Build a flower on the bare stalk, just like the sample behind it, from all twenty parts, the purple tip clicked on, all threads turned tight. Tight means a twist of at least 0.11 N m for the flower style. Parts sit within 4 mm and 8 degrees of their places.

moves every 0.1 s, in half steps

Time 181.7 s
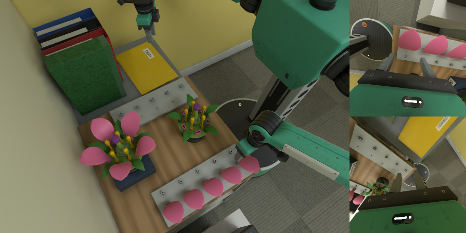C560 R475659436509600500516498599034e497622522 L565699324500600500414500449073e634619266

L507550497
L504536498
L503522501
L501514502
L501506502
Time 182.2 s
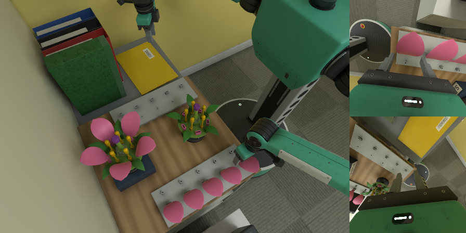C560 R475659436509600500516498599034e497622522 L565707324500600500414500450073e633624266

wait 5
L501498502
hold
hold
hold
L505502493500502500500
L510504484
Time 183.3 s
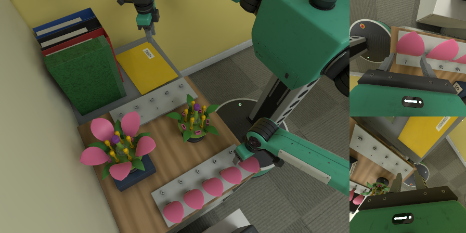C560 R475659436509600500516498599034e497622522 L565707324500600500413500450073e633624265

L513504480
L513504480
L511504486
L507502492e504496500
hold
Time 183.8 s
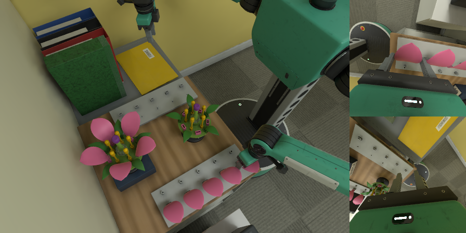C560 R475659436509600500516498599034e497622522 L568709319500600500413500450073e639625265

hold
hold
L502498499500500500460
L502498499500500500460
L503498501500500500460
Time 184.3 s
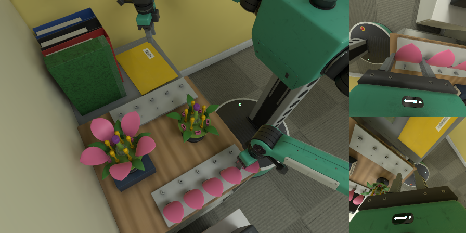C560 R475659436509600500516498599034e497622522 L568709319500600500413500450068e638625265

L503498501500500500490
L503498501500500500490
L503498501500500500490
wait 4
L501474502
L501444502500502500500
L501414502498504501500
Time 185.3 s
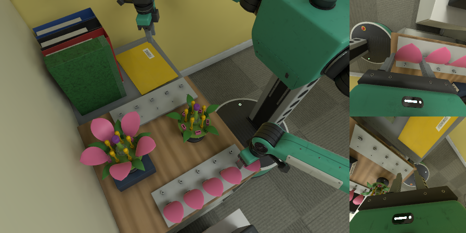C560 R475659436509600500516498599034e497622522 L568703319500600500413500451068e640623265

L495398504499508498500e505456506
L470398517499512498500e469448513
L442408532499516498500e431446518
L420428546499518498500e401450526
L406446553497520499500
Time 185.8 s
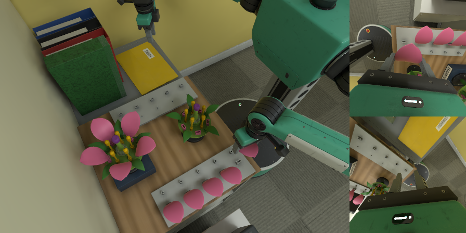C560 R475659436509600500516498599034e497622522 L556679325501600499408501462068e629609269

L398464556497520499500
L398476556497520499500
L404492554498516501500e391488551
L412506547498512501500
L434524534501508502500
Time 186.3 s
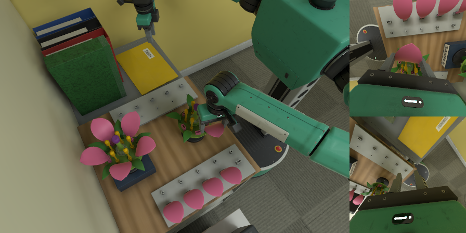C560 R475660436509600500516498599034e497622522 L530674340503600496403502477068e599604282

L460538522501504502500
L481538507
L498532501
L504522498
L504516498
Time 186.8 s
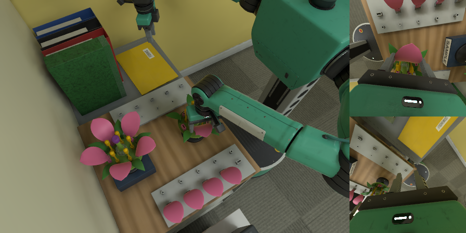C560 R475659436509600500516498599034e497622522 L524683343502600497402501479068e592609284

hold
hold
hold
hold
hold
L504498498
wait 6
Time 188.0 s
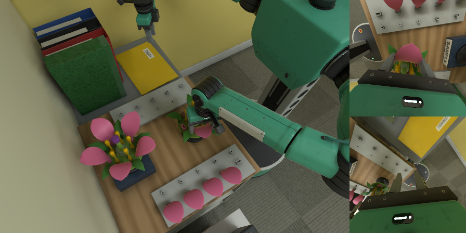C560 R475660436509600500516498599034e497622522 L524684343502600497402501479068e592610284

L504502500499500503500
L503506501
L503506501
L503508501
L504510498
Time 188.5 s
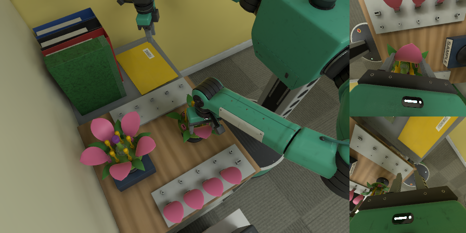C560 R475660436509600500516498599034e497622522 L524686343501600496402500479068e592610284

L504510498
hold
hold
hold
L502508499
L502514499
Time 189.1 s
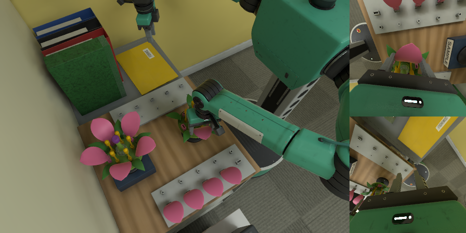C560 R475659436509600500516498599034e497622522 L524688343501600496402500479068e591612284

L504512498
L504506500501500502510
hold
hold
L502498499
hold
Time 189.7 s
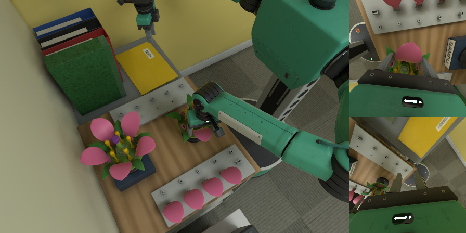C560 R475660436509600500516498599034e497622522 L524690343501600497402500479078e591613283

hold
hold
L502472499e502482504
L505448497
L517438485500496500500
L533446466500492500495
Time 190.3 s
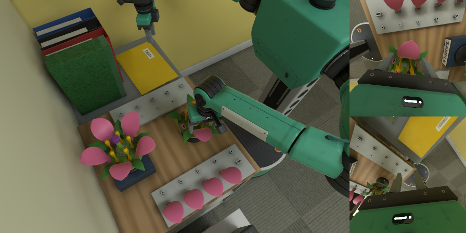C560 R475660436510600500516498599034e497622522 L525681342501600496403500478078e594608283

L551470440503486501500
L565500419503480501500
L573530411503474501500e596524451
L570552415503474501500e590528461
L557570430502476499500
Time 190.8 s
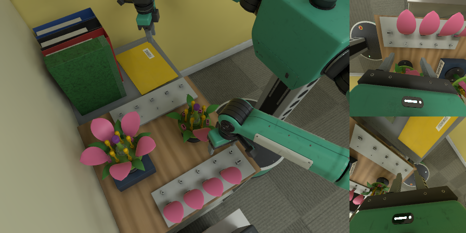C560 R475659436509600500516498599034e497622522 L541684322500600499409499460073e618611271

L544580448502480499500
L527578469500488500500
L515568486500494500500
L506550495
L502536499
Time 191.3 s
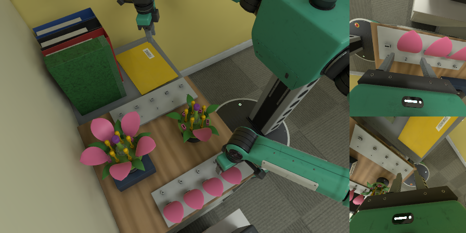C560 R475659436509600500516498599034e497622522 L547703314500600500413500450073e624621267

L503522501
L503514501
hold
hold
hold
hold
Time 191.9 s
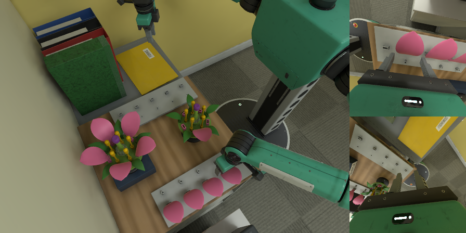C560 R475659436509600500516498599034e497622522 L547707314500600500413500450073e624623267

hold
L501500502
hold
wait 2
L508502494
L511506486
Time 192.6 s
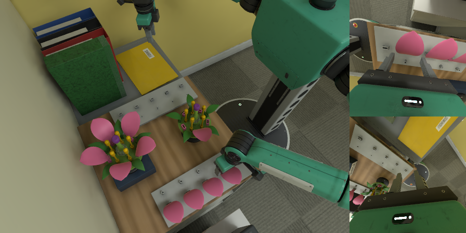C560 R475660436509600500516498599034e497622522 L548707313500600500413500450073e624623267

L514506482e514498497
L513504480
L511502486
L507502492
L505502496
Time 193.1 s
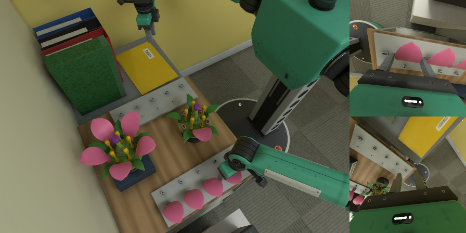C560 R475659436509600500516498599034e497623522 L550709309500600500413500450073e628623267

hold
hold
L503498501500500500460
L503498501500500500460
L501498502501500502490
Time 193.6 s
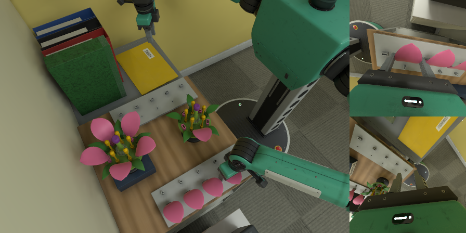C560 R475659436509600500516498599034e497623522 L550709309500600500413500450068e628623266

L501498502501500502490
L503498501500500500490
hold
hold
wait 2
L500474500
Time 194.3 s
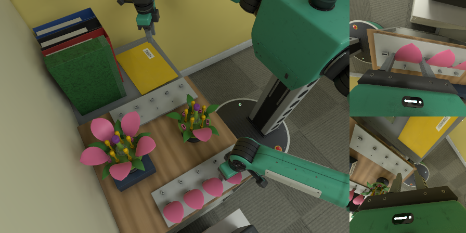C560 R475659436509600500516498599034e497623522 L550708309500600500413500450068e628623266

L501446502
L503414501
L503394505e513456505
L497390526e495450509
L491400551500496500500e474450515
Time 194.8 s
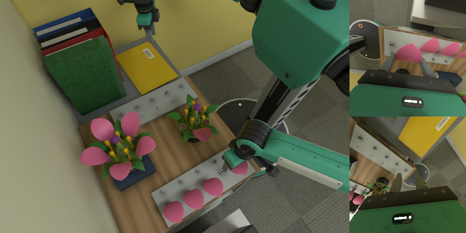C560 R475659436509600500516498599034e497622522 L549684312500600500414500450068e631614267

L484418577499478498500e451452522
L479434595499456498500e431448531
L478452606499438498500e421448538
L479466612499428498500e414448546
L478482611499426498500e412454552
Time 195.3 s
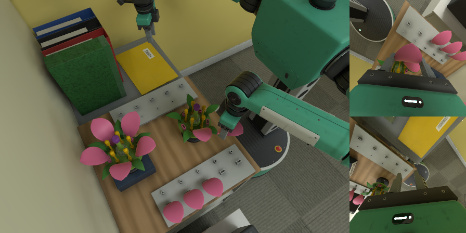C560 R475659436509600500516498599034e497622522 L544670339502600499449500414068e614600277

L480496605499428498500e414462555
L483514593500440500500e424478550
L486530576500454500500e433492541
L491542551502472499500e446508531
L496544529503486501500
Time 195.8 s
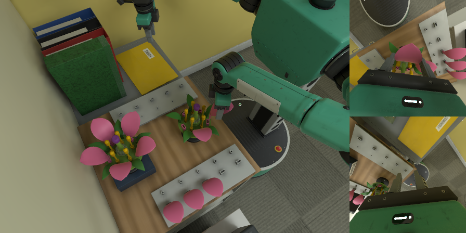C560 R475660436509600500516498599034e497622522 L539677360504600499489500401068e594594289

L501540511
L503532501
L502522499
L503514501
hold
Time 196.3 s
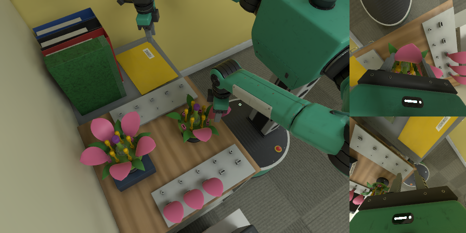C560 R475660436509600500516498599034e497622522 L539684361503600500490500400068e591598290

hold
hold
hold
hold
L503498496
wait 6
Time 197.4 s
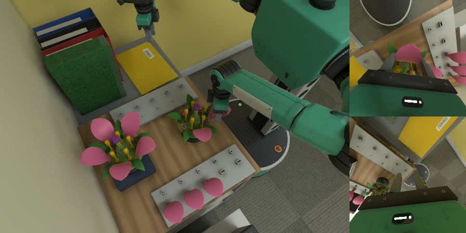C560 R475660436509600500516498599034e497622522 L539684360503600500490500400068e591598290

L504504498
L504508498499500498500
L504510498
L504508500
L504508500
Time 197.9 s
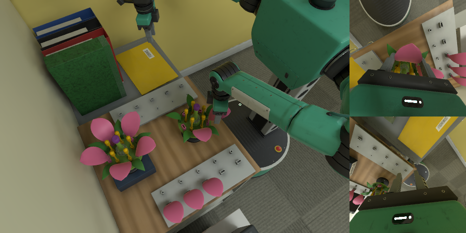C560 R475660436509600500516498599034e497622522 L539686360504600500490500400068e590599290

L502510499
hold
hold
L504498500498500501500
hold
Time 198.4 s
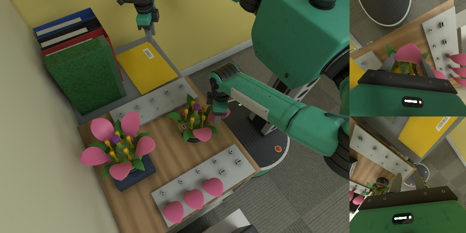C560 R475660436509600500516498599034e497622522 L539687360504600499490500400068e589600290

hold
L502506499
L502514499
L502514499
L504506498500500500510
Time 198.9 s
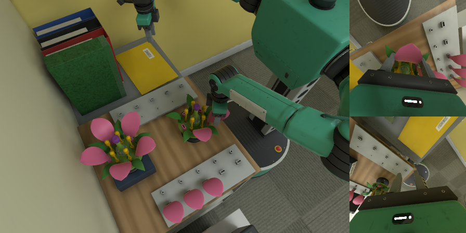C560 R475660436509600500516498599034e497622522 L539690360504600499490500401070e588601290

L504500498
hold
L502500499
hold
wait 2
L504472500
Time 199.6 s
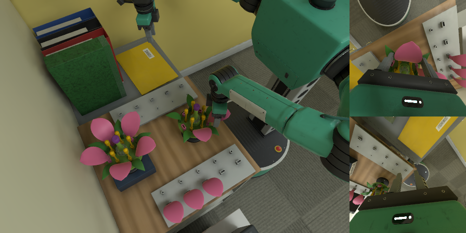C560 R475660436509600500516498599034e497622522 L539690360504600499490499401078e588601290

L503448496501502502500e519474498
L499440476501508502500e532476489
L497446448500518500495e543490475
L490468411500534500500e555512458
L483490384501550502500e560530451
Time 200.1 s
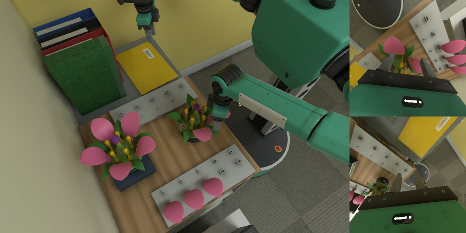C560 R475659436509600500516498599034e497622522 L537677346503600499471500404073e599597285

L482510371501558502500e559542451
L481520374501562502500e552546457
L483534379501564502500e544550463
L484548385502562504500e534552470
L487562400501554502500e523550478
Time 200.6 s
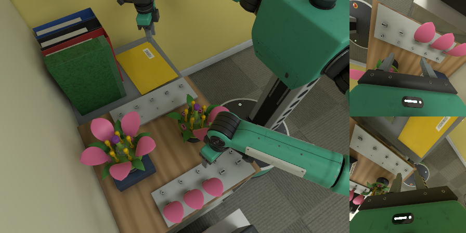C560 R475659436509600500516498599034e497622522 L532686313501600500424501435073e613610273

L489570418499542503500e511544486
L493572448499528503500
L496566473498514501500
L499552489
L501538497
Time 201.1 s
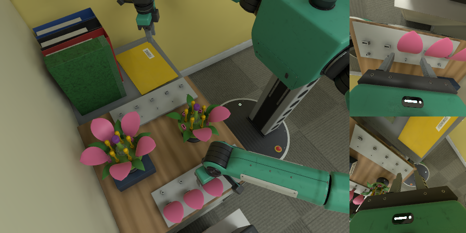C560 R475659436509600500516498599034e497622522 L530704303500600500414500450073e614620271

L503524501501500502500
L503516501
hold
hold
hold
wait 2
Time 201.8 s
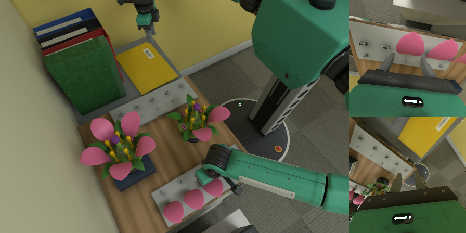C560 R475659436509600500516498599034e497622522 L530707303500600500413500450073e613622270

L501498502
hold
hold
hold
L507502492500502500500
L510506484
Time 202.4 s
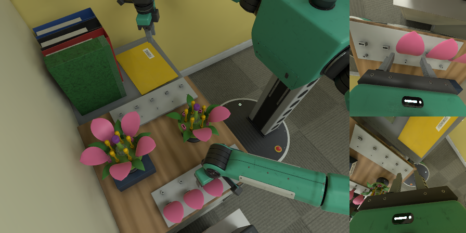C560 R475660436509600500516498599034e497622522 L530707303500600500413500450073e614622270

L513506480500502500500
L512504483
L509504487
L507502492
L505500496
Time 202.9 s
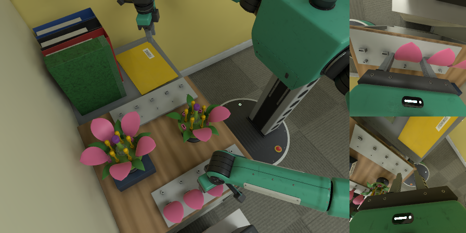C560 R475659436509600500516498599034e497622522 L532709299500600500413500451073e616623269

hold
hold
L503498501500500500460
L503498501500500500460
L503498501500500500460
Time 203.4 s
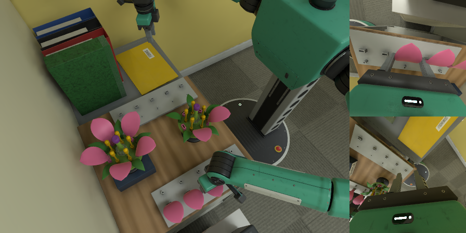C560 R475659436509600500516498599034e497622522 L532709299500600500413500451068e617623269

L503498501500500500490
L503498501500500500490
L503498501500500500490
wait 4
L503472501
L503442501500502500500
L503410501500510500500e511458504
